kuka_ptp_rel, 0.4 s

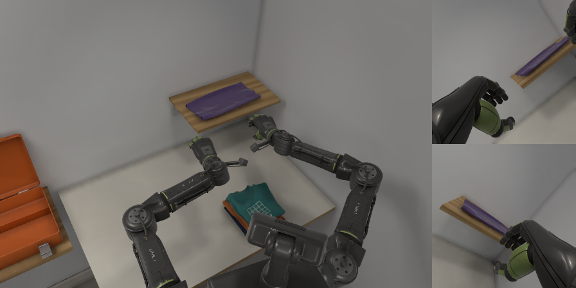R joints 107 50 -110 89 34 -37 74, 691 -275 362, 57 0 -82, 82 2 57, 35, tips 15 21 124, 21 72 125, 4 72 125, -13 73 122, -27 75 109. L joints 90 10 -84 87 20 -78 80, 638 -42 364, 58 -2 -82, -82 1 -58, 36, tips 15 -22 124, 21 -72 125, 4 -72 125, -12 -72 121, -28 -74 109. Torso joints 470. Base. Camera -345 328 1429, 66 -28 -70, -35 -93 5

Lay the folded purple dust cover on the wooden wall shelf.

R: PTP_REL {A1 0.48, A2 0.60, A3 0.18, A4 1.57, A5 -0.42, A6 -1.01, A7 0.32}
R: GRIP(35.5)
L: PTP_REL {A1 0.19, A2 0.63, A3 0.14, A4 1.64, A5 -0.06, A6 -0.95, A7 0.32}
L: GRIP(35.7)
SET_base({forward 2.2, left -1.3, turn_left 0.01})
